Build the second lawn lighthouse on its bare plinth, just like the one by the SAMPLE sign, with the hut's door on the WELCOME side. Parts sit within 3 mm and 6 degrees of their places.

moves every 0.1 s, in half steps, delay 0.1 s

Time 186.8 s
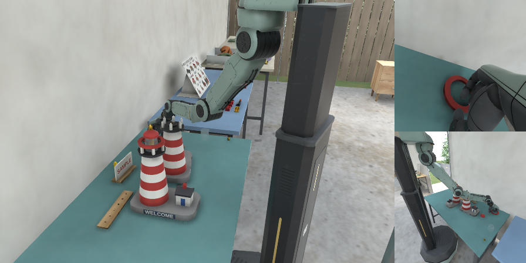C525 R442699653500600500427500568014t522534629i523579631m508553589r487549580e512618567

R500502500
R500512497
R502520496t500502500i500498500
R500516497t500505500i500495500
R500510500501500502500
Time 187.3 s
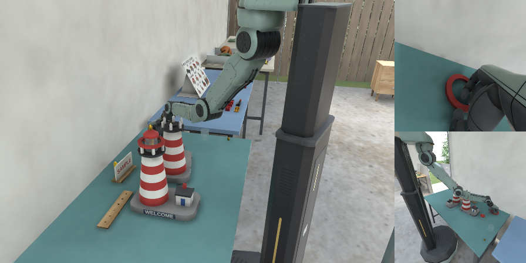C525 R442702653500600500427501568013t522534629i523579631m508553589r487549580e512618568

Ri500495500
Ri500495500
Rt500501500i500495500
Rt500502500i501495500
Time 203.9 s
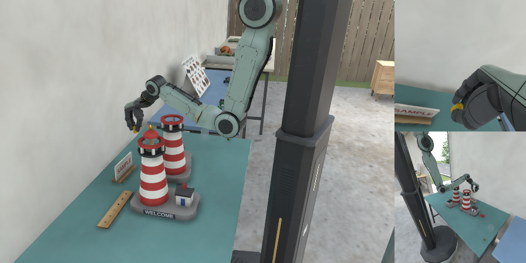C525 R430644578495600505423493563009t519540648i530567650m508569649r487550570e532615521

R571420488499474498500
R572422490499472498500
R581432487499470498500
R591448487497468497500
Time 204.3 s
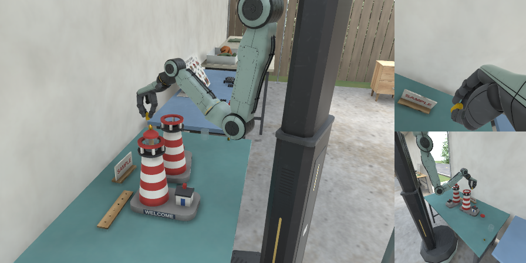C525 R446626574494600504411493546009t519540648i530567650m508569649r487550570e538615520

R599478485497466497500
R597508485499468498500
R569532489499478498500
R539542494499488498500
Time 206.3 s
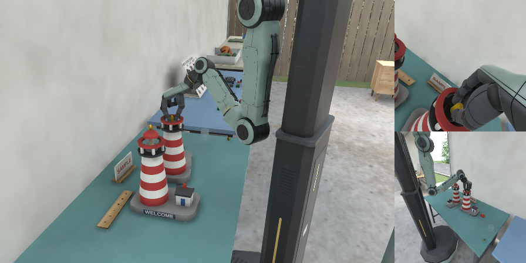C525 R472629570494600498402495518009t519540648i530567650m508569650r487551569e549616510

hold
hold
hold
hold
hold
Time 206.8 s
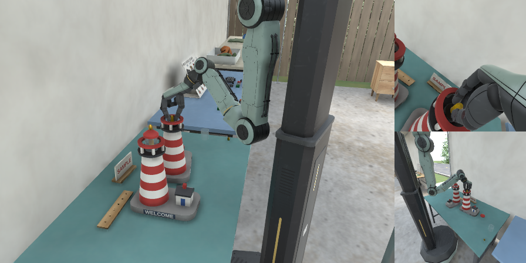C525 R471629570494600498402495517009t519540648i530567650m508569650r487551569e549616510

R500502500
R500504500t500504499i500497499m500498499
Rt500501500i500499500m500499500
Rt500499500i500501500m500501500
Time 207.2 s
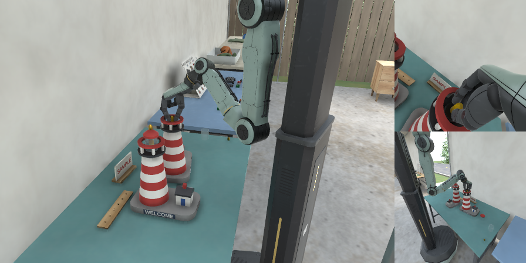C525 R471630570494600498402495518009t519540648i531567650m508569650r487551569e549616510

hold
Rt500499500i500501500m500501500
Ri500501500m500501500
Rt500498500i500502500m500502500
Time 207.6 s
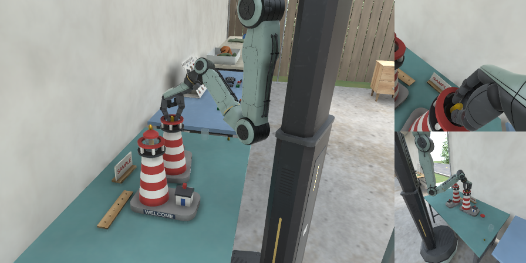C525 R471630570494600498402495518012t519538649i531569650m508570650r487551569e549616510

hold
Rt500499500i500502500m500503500r500499502
R500494500i500504500r500498506
R499476498t500497500i500507500m500505500r500499506
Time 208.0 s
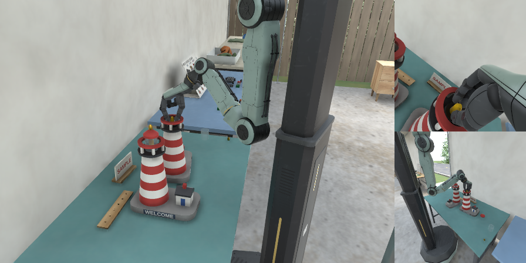C525 R471630570494600498402495517016t519537649i531571650m508573650r487550570e549616510

R503458503t501493500i500509500m500507500r500499506
R510458528499504498500t501490500i500510500m500510500r500499505
R519472557499510498500t500489500i500511500m500511500
R528492581499514498500t500489500i500511500m500511500
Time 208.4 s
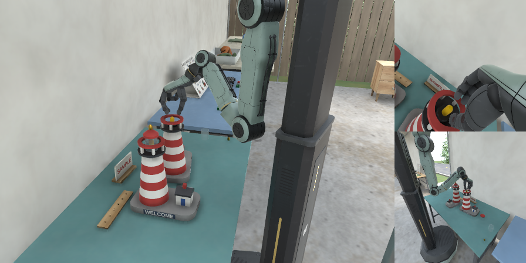C525 R473622574494600498402495520035t520529649i531582650m508582650r487549578e546616515

R535510596499516498500t500489500i500511500m500510500
R538528599500514497500t500490500i500510500m500509500
R537540594503512497500t500494500
R535552588503510497500t500498500
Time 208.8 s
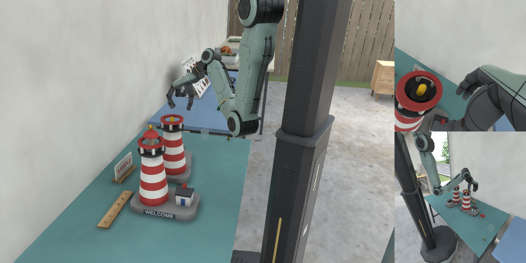C525 R480624592495600497404496529058t519517649i531594650m508594650r487548579e542615524

R534562584502508499500
R532568582502508499500
R531568581503508497500
R531564584503508497500
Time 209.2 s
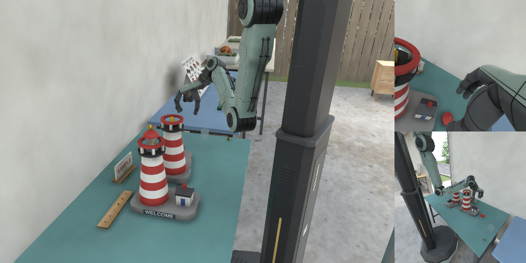C525 R488639613496600497407497536063t519515649i531597650m508597650r487548579e542614531

R530562587503508497500
R530558589503510497500
R533556590503510497500
R535558588503512497500
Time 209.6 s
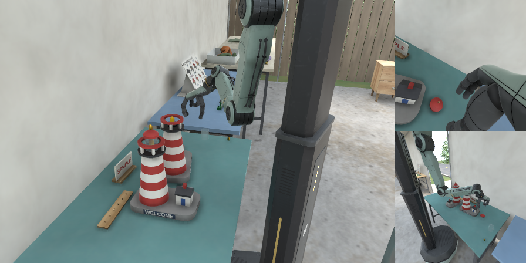C525 R495652633497600498409498542063t519515649i531597650m508597650r487548579e542612541

R535560586503514497500
R537562581503514497500
R538562580503512497500
R533562571503512497500
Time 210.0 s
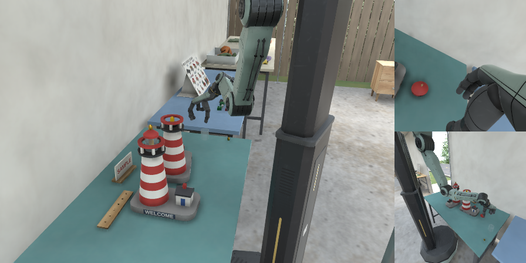C525 R503665651498600498414499551063t519515649i531597650m508597650r487548579e542607554

R528560562503512497500
R524560550503510497500
R518558537503506497500
R511542519
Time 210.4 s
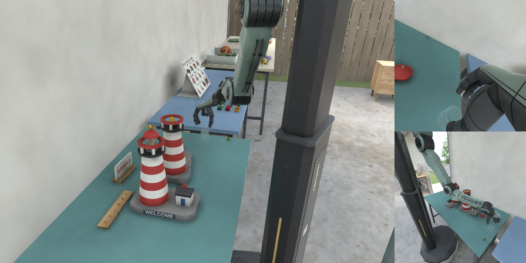C525 R510678664499600499418500557063t519515649i531597650m508597650r487548579e543600568

R502520506
hold
R499500498
hold
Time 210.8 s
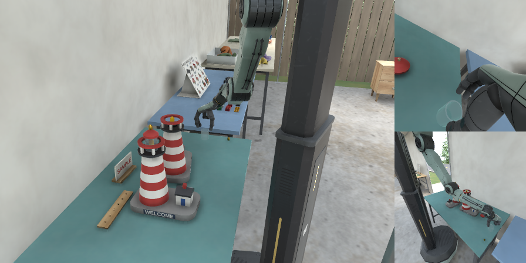C525 R511683666500600499418500558063t519515649i531597650m508597650r487548579e544598572

R500510500500502500500
R498530501502502499500
R498534501t500505500i500496500m500496500
R500522500t500506500i500495500m500494500
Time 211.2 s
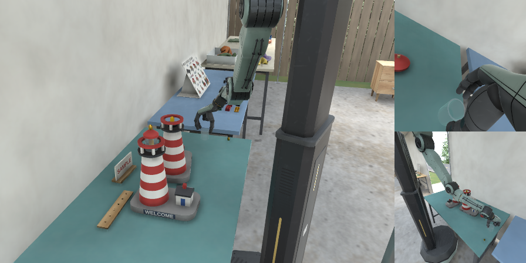C525 R511687666500600500419500558063t519515649i531597650m508597650r487548579e543597573

Ri500495500
R500502500t500504500i500494500m500494500
R500500500t500504500i500494500m500494500
Ri500494500m500494500
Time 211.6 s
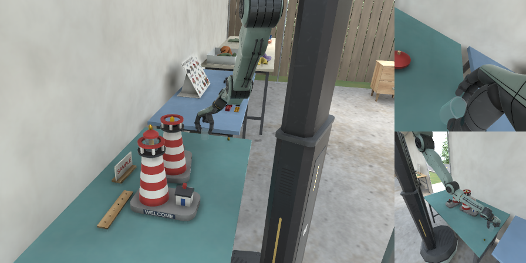C525 R511689666500600500419500558049t519521649i531590650m508589650r487548579e543596575

Rt500504500i500493500m500494500
Rt500499500i500493500m500499500
Rt500501500i500498499m500498499
Rt500506499i500498499m500497499r500500499
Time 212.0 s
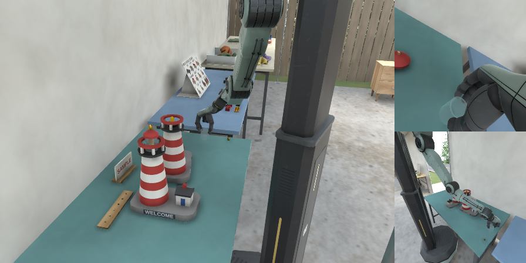C525 R511689666500600500419500558044t519521649i531583651m508585651r487548579e543596574

Rt501509499m500496499r500500496
Ri499497500
Rr500500496
Rt500506499r500500497
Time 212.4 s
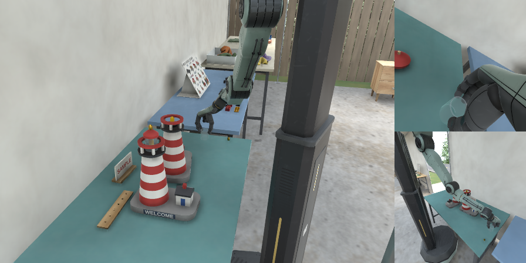C525 R511689666500600500419500558042t520523649i531584650m508584650r487549576e543596574

Ri500496499r500500497
hold
Rr500501498
R500492500
R500478500
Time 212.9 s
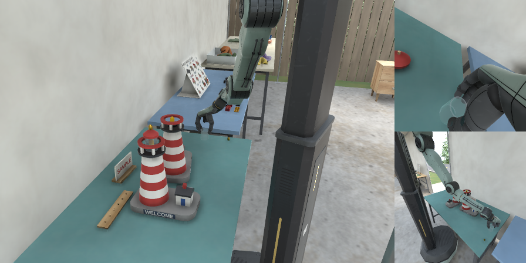C525 R511689666500600500419500558042t520523649i531583650m508584650r487549572e543596574

R495464491500498500500r500501499
R487452475500494500500
R481444464500492500500
R476438455500490500500
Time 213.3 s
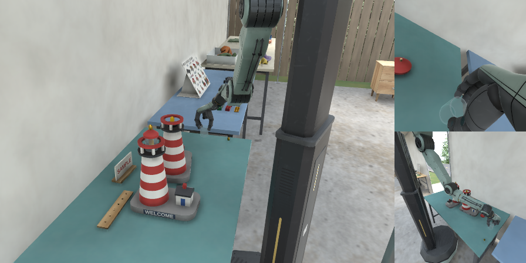C525 R509681664500600501418500557042t520523649i531583650m508584650r487550570e543600568

R471434446498488501500
R467432439498486501500
R465430433498484501500
R462428430497484500500
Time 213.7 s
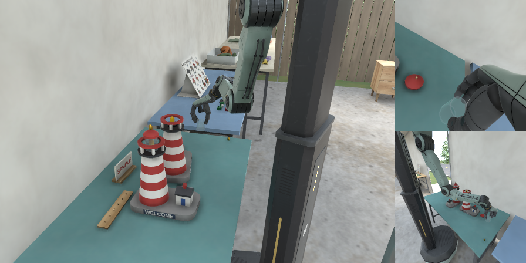C525 R503667653500600501413499549042t520523649i531583650m508584650r487550570e542607556

R463428427497486500500
R465430427497488500500
R467432426497488500500
R467432423498490501500
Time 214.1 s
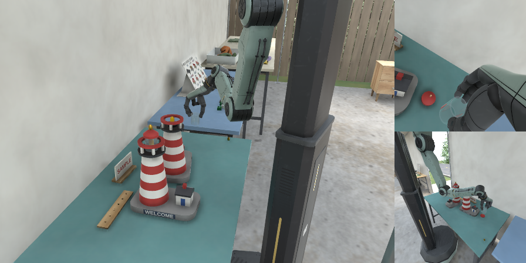C525 R496651637500600501408500540042t520523649i531583650m508584650r487550570e541611546

R467432420498492501500
R469432419497492500500
R470432421497494500500
R472432422497494500500
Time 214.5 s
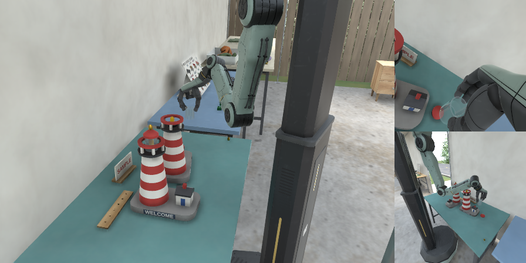C525 R489635620500600502406500534042t520523649i531583650m508584650r487550570e540613537

R471428425497494500500
R470428423498492501500
R469434422498492501500
R468448415497490500500
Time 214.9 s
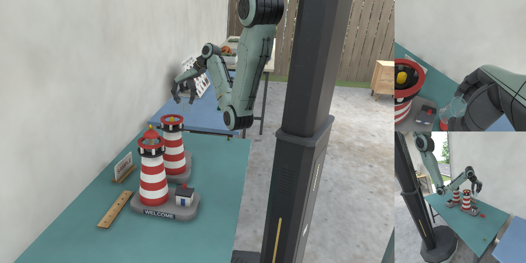C525 R483620602500600502405500530042t520523649i531583650m508584650r487550570e539614533

R464466407497490500500
R463492403497490500500
R466518403496488501500
R474536422498490501500
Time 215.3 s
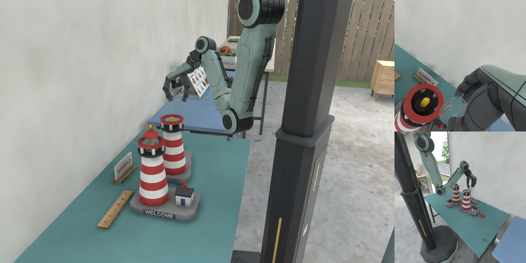C525 R475613582501600502403500523042t520523649i531583650m508584650r487550570e538615527

R483546449498494501500
R492538475
hold
hold
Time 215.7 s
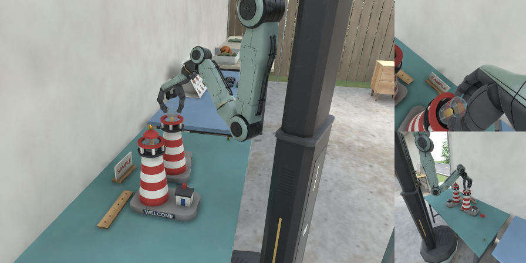C525 R471621570500600501402500518042t520523649i531583650m508584650r487550570e545616517

R498500501
hold
hold
R499506498502498499500
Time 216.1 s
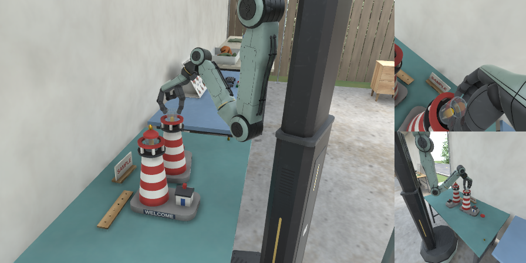C525 R471621570500600500402500518042t520523649i531583650m508584650r487550570e545616516

R499512498
R499514498
R502514499
R502514499
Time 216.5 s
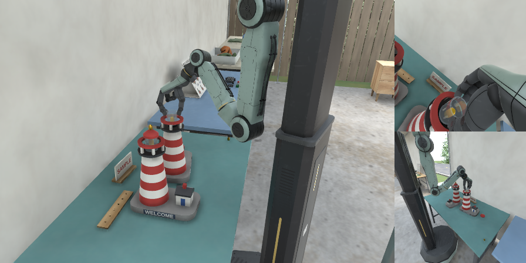C525 R471623570501600501402500517042t520523649i531583650m508584650r487550570e545616515

R500514500
hold
hold
R500500500
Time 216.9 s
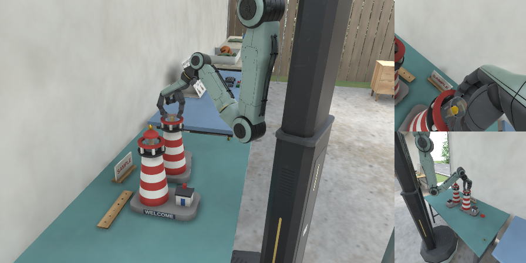C525 R471626570501600501402500517042t520523649i531583650m508584650r487550570e547616514

hold
Rt500505500i499498500m500497499
Rt500502500i500499500m500499500
R500498500t500499500i500501500m500501500
hold
Rt500499500i500501500m500501500
Rt500499500i500501500m500501500
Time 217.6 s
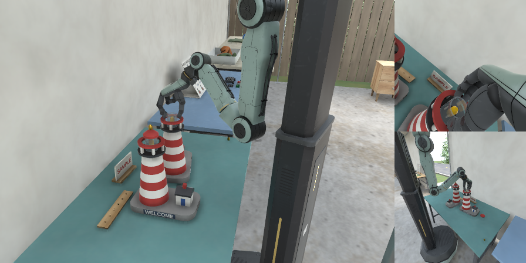C525 R471626570501600501402500518045t520521649i531585650m508585650r487550570e547616514

Rt500497500i500503500m500503500
Rt500494500i500508500m500508500r500499503
Rt500493500i500510500m500510500r500498506
Rt500496500r500499506
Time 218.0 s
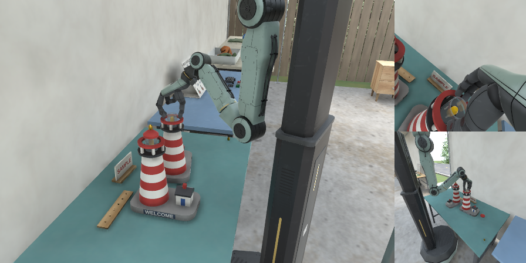C525 R471626570501600501402500518051t519518649i531588650m508589650r487550571e547616514

Rt500503500i500500499m500500499r500499505
R500484500t500501500i500501500m500501500r500500503
R500458503t500497500i500505500m500505500r500500502
R499452521t500492500i500509500m500509500
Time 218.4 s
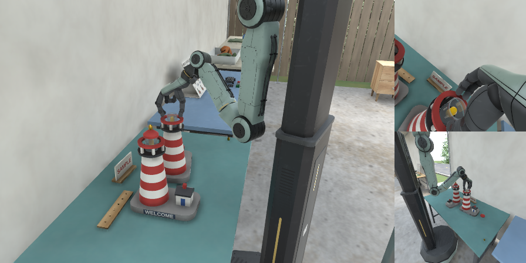C525 R471623570501600501402500517060t519516649i531595650m508595650r487548578e546616515

R501466548t500494500r500500501
R503498573499502498500
R504532586499504498500
R505560581500504500500
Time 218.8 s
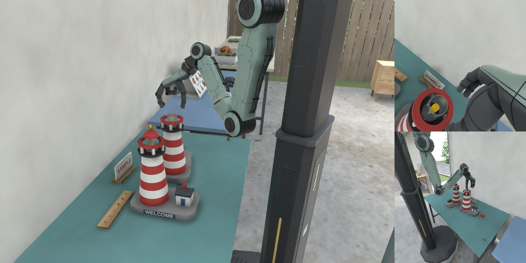C525 R471619582501600501402501518074t519510649i531603650m508603650r487548579e539615524

R506576573
R507584565
R506588563503502500500
R504588564
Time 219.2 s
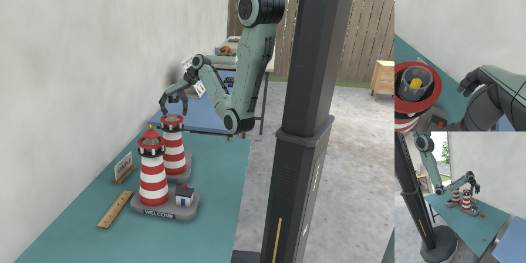C525 R473636598501600500402501520074t519510649i531603650m508603650r487549579e539615528

R505586566501502502500
R504586567
R503586566
R503584566
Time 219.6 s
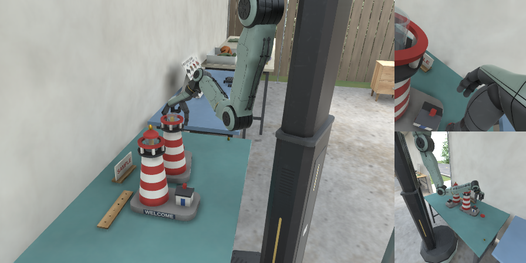C525 R474655613500600499402500521074t519510649i531603650m508603650r487549579e538614533

R504586564503502500500
R503584560
R502582553
R502576546
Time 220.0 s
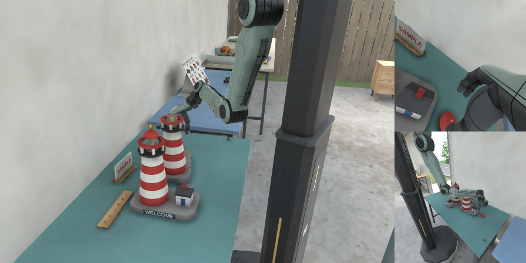C525 R474673627500600499402500521074t519510649i531603650m508603650r487549579e536611544

R502568530
R501552517
R499526506
hold
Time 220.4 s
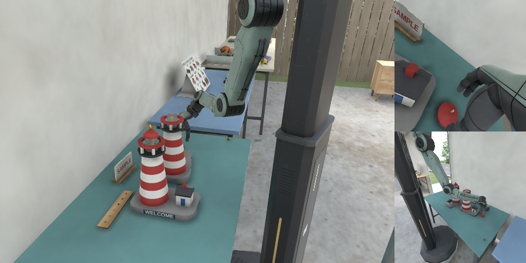C525 R475686633500600499402500522074t519510649i531603650m508603650r487549579e533607553

R499500498
hold
R500508500500502500500
R502528499
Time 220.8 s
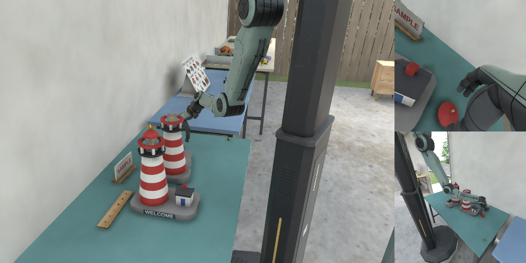C525 R475687633500600500402500522074t519510649i531603650m508603650r487549579e533607553

R502544499
R502548499
R500542500t500503500i500497500m500497500
R500526500t500506500i500495500m500495500
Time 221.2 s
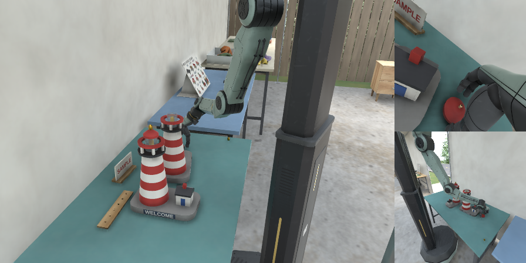C525 R475696632500600500403500522074t519510649i531603650m508603650r487549579e532606555

R500510500i500495500m500495500
Rt500504500i500495500m500495500
Rt500504500i500495500m500495500
Ri500495500m500495500
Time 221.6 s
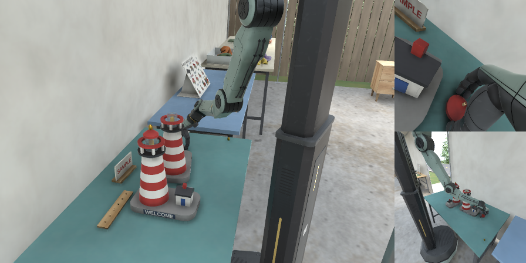C525 R475698632500600500403500522062t519516649i531596650m508597650r487549579e532605557

Rt500504500i500495500m500495500
Rt500504500i500495500m500495500
Rt500504500i500495500m500495500
Rt500499500i499500500m500499500
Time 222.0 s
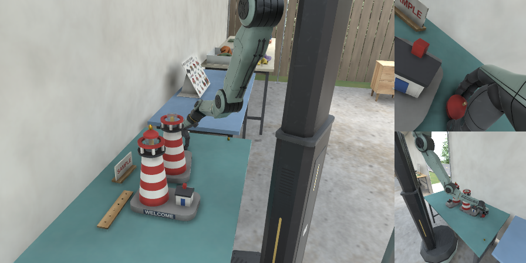C525 R475698632500600500403500522055t519518649i531591650m508592650r487549579e532605557

Rt500504500i499499500m500499500
R500502500t501509499i499497500m500498499r500500497
Rt501512498i500495499m500496498r500500496
hold
Rt500511499i500493499m500494499r500500497
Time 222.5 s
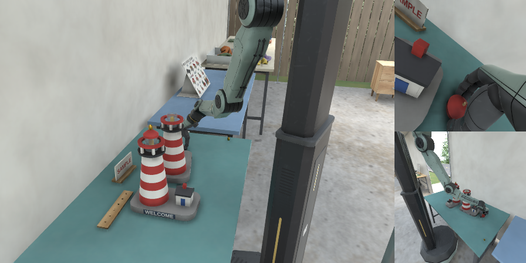C525 R475698632500600500403500522052t520520649i530590650m508591650r487549577e532605557

R500496500r500500497
R500482500r500500497
R500462497i499495499r500501497
R498442488r500501497
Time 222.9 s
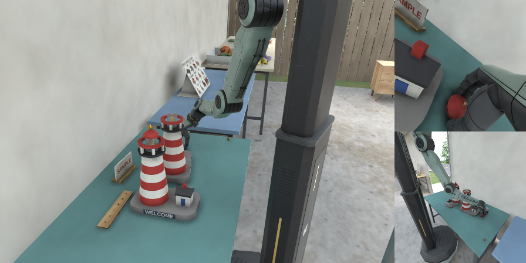C525 R475697632500600500403500523052t519519649i531589650m508590650r487549573e532606556

R497428481
R497420471500498500500r500501497
R496418464498496501500
R497414459497496500500
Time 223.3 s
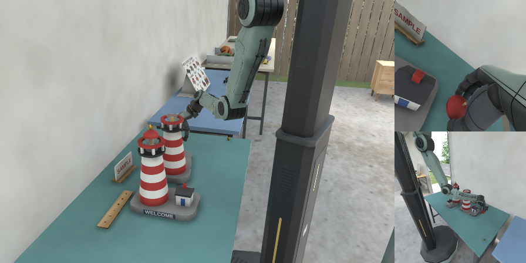C525 R474682628500600501402500522052t519519649i531590650m508590650r487550570e535610547

R496410451r499501499
R496410446497498500500
R497410443
R497410443
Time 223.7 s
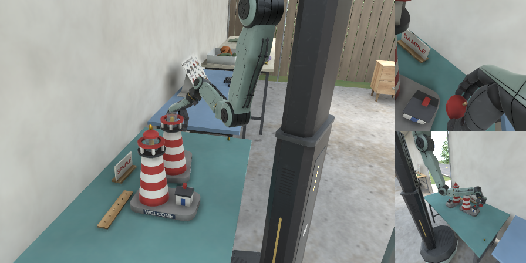C525 R474662618500600500402500520052t519519649i531590650m508590650r486551568e537613537

R497410443
R496410446497498500500
R496408449
R496408446
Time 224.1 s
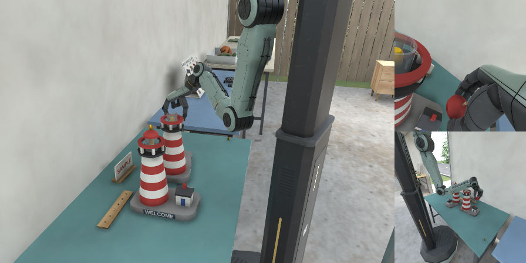C525 R473642606500600500402500520052t519519649i531590650m508590650r486551568e539614531

R497410443497498500500
R495420434
R496430423
R497448412499498498500
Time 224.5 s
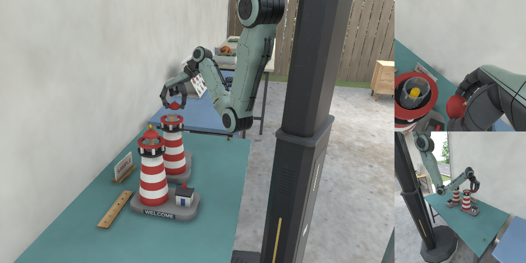C525 R472623593499600500402499519052t519519649i531590650m508590650r486551568e538614530

R496470404
R496498417
R498522444
R498526473
